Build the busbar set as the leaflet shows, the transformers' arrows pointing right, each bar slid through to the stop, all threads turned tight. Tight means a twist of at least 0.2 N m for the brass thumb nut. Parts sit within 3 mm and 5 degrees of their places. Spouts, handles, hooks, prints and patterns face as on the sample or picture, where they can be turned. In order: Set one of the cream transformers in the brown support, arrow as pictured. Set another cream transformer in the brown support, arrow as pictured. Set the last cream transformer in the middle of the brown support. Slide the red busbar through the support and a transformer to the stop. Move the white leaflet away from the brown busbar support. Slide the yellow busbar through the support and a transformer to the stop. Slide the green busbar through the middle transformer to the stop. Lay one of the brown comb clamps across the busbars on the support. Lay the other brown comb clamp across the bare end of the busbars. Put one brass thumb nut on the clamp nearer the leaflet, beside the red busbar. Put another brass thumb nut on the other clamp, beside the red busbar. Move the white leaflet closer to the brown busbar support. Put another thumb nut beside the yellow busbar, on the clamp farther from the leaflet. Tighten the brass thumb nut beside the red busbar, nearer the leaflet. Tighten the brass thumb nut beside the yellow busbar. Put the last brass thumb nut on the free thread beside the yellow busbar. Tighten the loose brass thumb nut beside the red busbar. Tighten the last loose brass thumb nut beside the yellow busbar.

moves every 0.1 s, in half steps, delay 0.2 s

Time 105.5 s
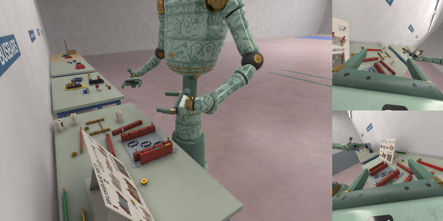C526 R434603560499507400400508501110e489552606 L492589455408507539535468588110e596544460

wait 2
R499500498501500504500
R498504494504498507500
R495506491507498511500
R493508488509496516500
R491510484510494520500e496500499
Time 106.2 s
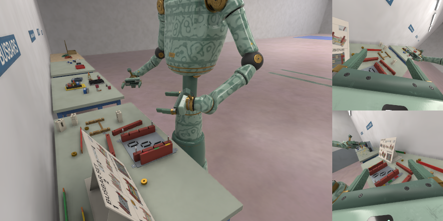C526 R434604559500510400400503500110e489553606 L492589455408507539535468588110e596544460

R490512480513494526500e498500501
R490514478516492531500e499500496
R487516474518490537500e498500494
R483518474520488542500e498502492
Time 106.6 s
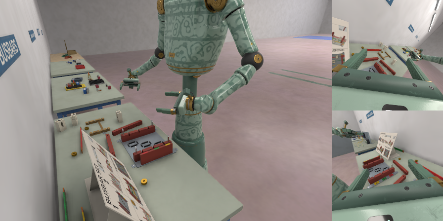C526 R431607555502520402401484494110e489552605 L492589455408507539535468588110e596544460

R478520473522486550500e498502492
R473520470523484556500e498500492
R469518469527482561500e497500490
R463518469528480567500e497500490
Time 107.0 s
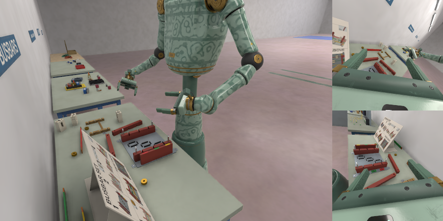C526 R427611548502537407415451479110e488553603 L492589455408507539535468588110e596544460

R456516468530478575500e495502491
R447512471536474581500e496502493
R437508473540474587500e496500493
R430504477542476588500e495500495
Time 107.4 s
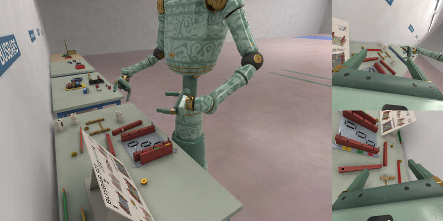C526 R417615541491557418459423451110e486553601 L492589455408507539535468588110e596544460

R429498484543480584500e495498497
R432494493541486578500e495498503
R436492501536492573500e494498508
R445488504530496566500e495498512
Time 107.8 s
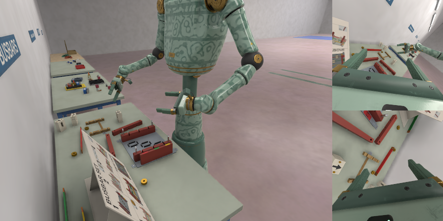C526 R401615538462566435516436425110e484553600 L492589455408507539535468588110e596544460

R458484505523498562500e495496514
R470478504518496561500e496496518
R482470496512490561500
R496456485506482562500
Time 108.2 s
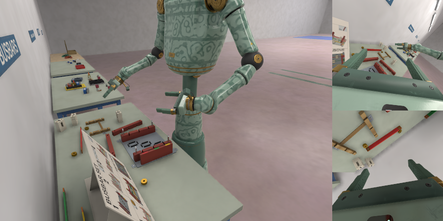C526 R391611538434552446544468416110e483552603 L492589455408507539535468588110e596544460

R509440471503474567500e488492518
R523418453503464574500
R538392434504452586500
R553364420506442602500
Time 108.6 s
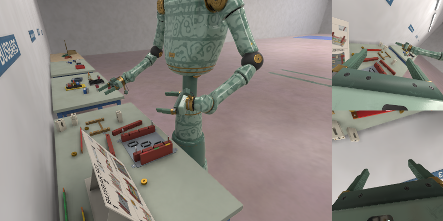C526 R393598531428518433568501427110e480550608 L492589455408507539535468588110e596544459

R567346418511436617500
R583342424510436630500
R596352441506440639500
R604374462501444643500
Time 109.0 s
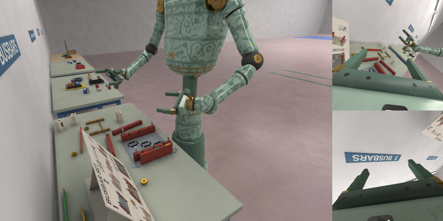C526 R407566514470478407562569463110e468544611 L492589455408507539535468588110e596544460

R606400484494446642500
R600428509489446637500
R586456529485444628500
R572478545482444619500e448446508
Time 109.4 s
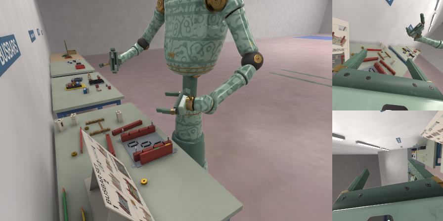C526 R430544509536481409478593472110e454534614 L492589455408507539535468588110e596544460

R555496558481442608500e455448510
R536508565485442599500e459446511
R517512572486444589500e464444514
R503514574488444578500e471446514
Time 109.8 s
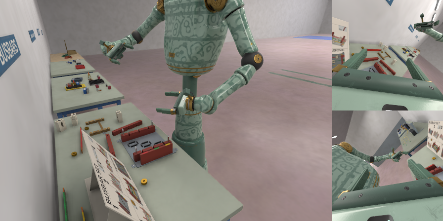C526 R443543521572520434434548442110e444522617 L492589455408507539535468588110e596544460

R490512573491446569500e474450513
R482508571496450561500e479454514
R477506568499454552500e483458515
R473502561501458543500e487462514
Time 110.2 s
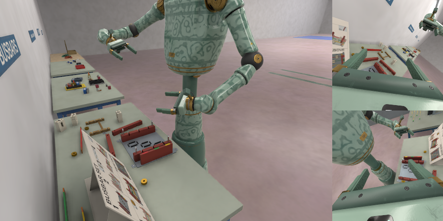C526 R442546537573556462448511416110e439511621 L492589455408507539535468588110e596544460

R471498555502462539500e491466513
R472496549502468532500e495472512
R476494542503474526500
R479494537504478522500
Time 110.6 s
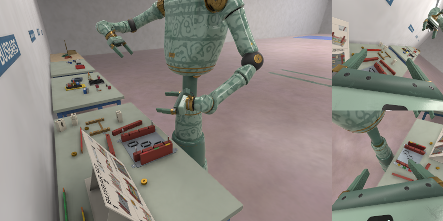C526 R437547550561577482472500404110e437504624 L492589455408507539535468588110e596544460

R483492529502482516500
R487494520503486512500
R492496515502490508500e500498500
R496498507501494504500
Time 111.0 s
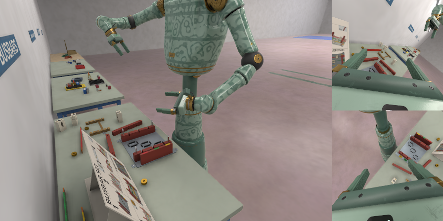C526 R433546557552585492486500401110e436499626 L492589455408507539535468588110e596544460

hold
R500498500
hold
hold
hold
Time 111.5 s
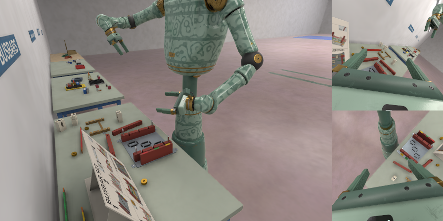C526 R432545558551586494489500401110e436499626 L492589455408507539535468588110e596544460

B499498503
B497493508
B495489514
B493485519
B491481523
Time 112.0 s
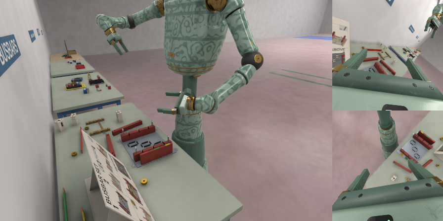C526 R432545558551586496491500400110e434499626 L494589456407507537533468589110e598544464

B490477528
B489474533
B487471536
B486468539
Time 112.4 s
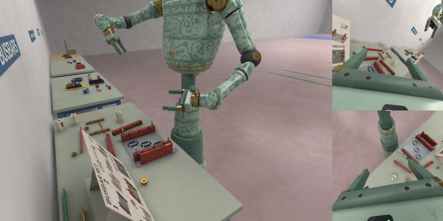C526 R429545560552586500500500400110e425499628 L500589464405507529525468591110e602544480

B485465542
B485463544
B484462546
B484462547
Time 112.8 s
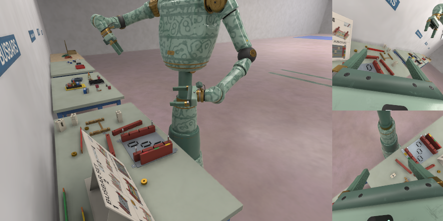C526 R424545562551586506512500401110e412499629 L507589476402507516513468594110e606544505

B484462548
B484461548
B484462546
B484463544
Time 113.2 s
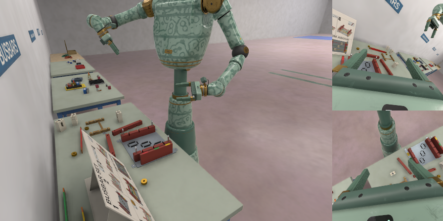C526 R419545563550586514527500404110e397499628 L513589490400507502499468595110e607544534

B485465543
B486467541
B487470537
B488473533
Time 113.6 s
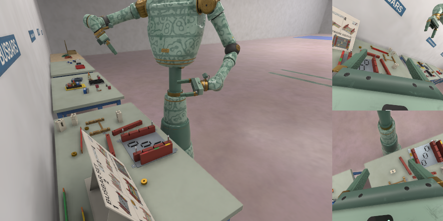C526 R413545565547586520540500408110e383499625 L516589505401507488486468594110e604544560

B490476530
B491479526
B492483520
B494488515
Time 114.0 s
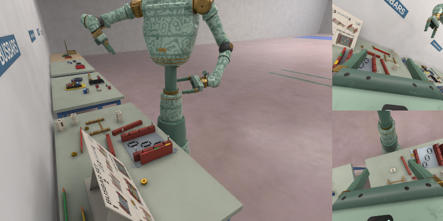C526 R409545564545586525548500412110e374499622 L518589515403507479478468592110e600544578

B496492510
B498496505
hold
hold
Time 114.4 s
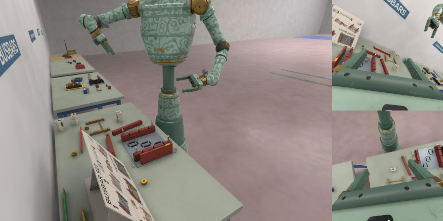C526 R408545565544586526551500414110e370499621 L518589519403507476475468591110e598544585

hold
hold
hold
hold
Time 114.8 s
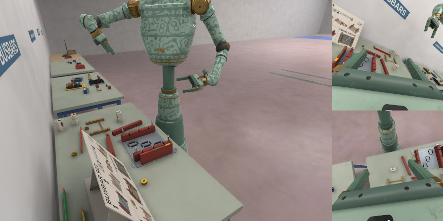C526 R408545564544586526551500414110e370499621 L518589518403507476475468591110e598544585

R500504500 L500504500
R500512500e498506501 L500512500e500512500
R500518500e498512499 L500518500e502520499
R501524502e498518499 L500524500e502526501
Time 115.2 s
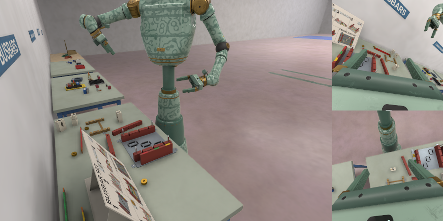C526 R408547564544586526551500414110e370500621 L518590518403507476475468591110e598545584

R500530500e498524499 L500530500e502532499
R502536499e498532499 L501536502e502538499
R500542500e498536501 L502542499e500542500
R500548500e500540500 L502548499e496544499
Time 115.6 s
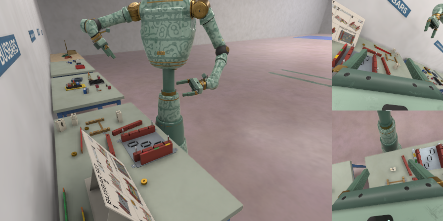C526 R408554564544586526551500414110e370505621 L518597518403507476475468591110e598552584

R500550500e500542500 L500552500e493544498
R501544502e500538500 L498544501e498542499
R501542502e498538501 L500540500e500540500
R500540500e500538500 L502540501e500540500
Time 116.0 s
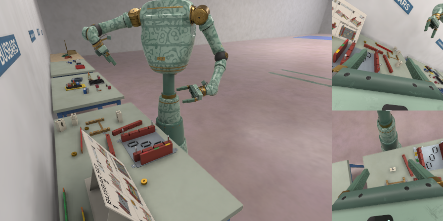C526 R408564564544586526551500414110e370514621 L518608518403507476475468591110e597562584

R500536500e500536500 L501538502e502538499
R500538500e498536501 L500538500e502538499
R500542500e500538500 L500540500e500540500
R500540500e500538500 L500540500e500540500
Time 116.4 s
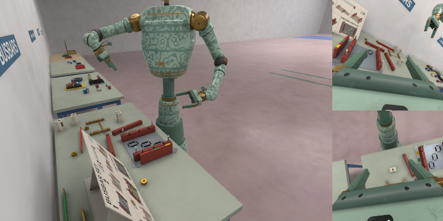C526 R408573564545586526551500414110e369523621 L518617518403508476475468591110e597570584

R500536500e498536501 L500538500e502538499
R501538502e498538501 L500540500e500540500
R501540502e498540501 L500540500e500540500
R500538500e499538498 L500536500e502540501
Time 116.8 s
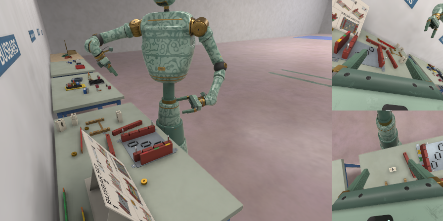C526 R408582564544586526551500414110e369531621 L518626518403508476475468591110e597579584

R500540500e499538498 L500540500e500540500
R500540500e499540498 L501542502e500540500
R500538500e498540499 L501538502e500540500
R500542500e498538499 L502540499e500540500
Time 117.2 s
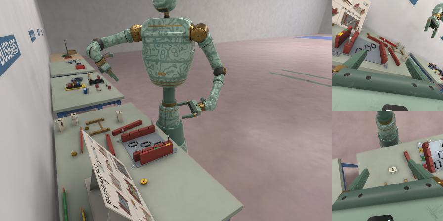C526 R408591564544586526551500414110e369540621 L518635518403507476475468591110e597588584

R501540502e498538499 L500540500e499540498
R500538500e498538499 L500538500e502538499
R500540500e499540498 L500540500e500540500
R502540499e498540499 L500540500e500540500
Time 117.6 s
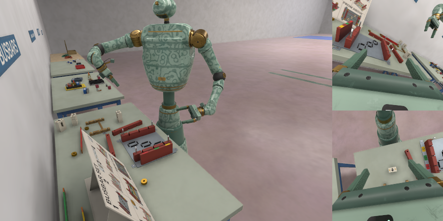C526 R408600564544586526551500414110e368548620 L518644518403507476475468591110e598597584

R500540500e498540499 L500540500e500540500
R501542502e498540499 L501542502e500540500
R501542502e498540499 L501542502e500540500
R500540500e498540499 L500540500e500540500
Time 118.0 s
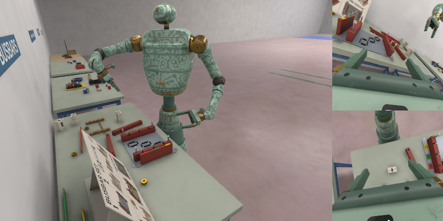C526 R408610564544586526551500414110e368557620 L518653518403507476475468591110e597606583

R500538500e498540499 L500538500e502538499
R500536500e498538499 L500538500e502538499
R501538502e498538499 L500538500e502538499
R501542502e498540499 L500542500e499540498
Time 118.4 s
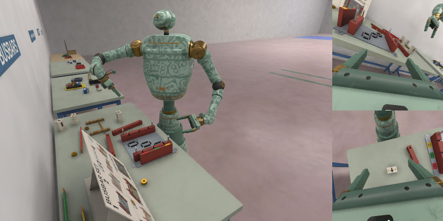C526 R408619564544586526551500414110e367566620 L518662518403508476475468591110e598615583

R500542500e497540497 L500542500e500540500
R499540498e497540497 L500540500e500540500
R500540500e498540499 L501540502e500540500
R501536502e496538499 L501536502e502538499
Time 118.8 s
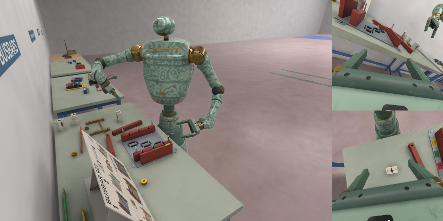C526 R408628564544586526551500414110e367575620 L518672518403507476475468591110e598624583

R501530502e496536499 L500532500e504536501
R500524500e496532499 L500524500e506530500
R500518500e498522499 L500516500e504520501
R501510502 L502510499e500510500
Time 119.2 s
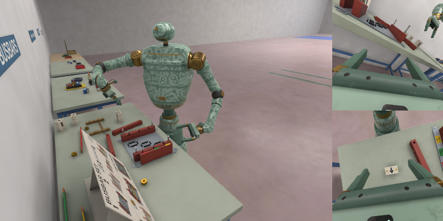C526 R408635564544586526551500414110e366583620 L518679518403507476475468591110e598632583

hold
hold
hold
R500502500500500500466
R499508498
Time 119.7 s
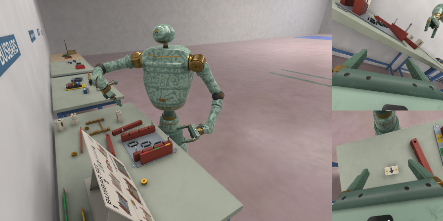C526 R408636564544586526551500414110e366584620 L518680518403507476475468591110e599633583

R499518498
R499534496
R498548494500502500500
R498560492
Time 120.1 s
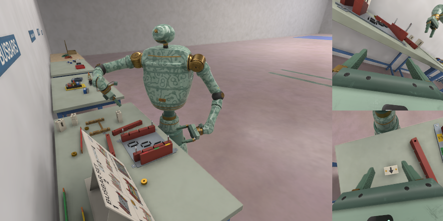C526 R408639564544586526551500414076e366586619 L518680518403507476475468591110e598633583

R498568494500502500500
R499560496
R500546500
R500530500
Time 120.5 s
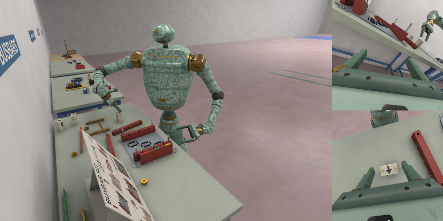C526 R408653563545585526550500413076e368591617 L518680518403507476475468591110e598633583

R500520500
hold
hold
hold
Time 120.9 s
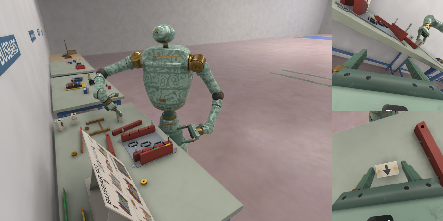C526 R407659562545585526550500413076e368593617 L518680518403507476475468591110e598633583

R500500500501500502460
R500500500501500502460
R501500502500500500460
R501500502499500498490
